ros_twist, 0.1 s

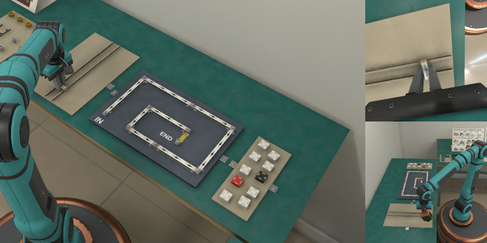R 484 180 22, 0 0 -100, -98 21 0, 13. Camera -392 -541 1179, 60 18 -78, 36 -93 7

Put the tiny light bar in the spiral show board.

twist: {linear: {x: -0.005, y: -0.041, z: 0.071}, angular: {x: -0.02, y: -0.03, z: -0.22}}
gripper: {position: 0.000}
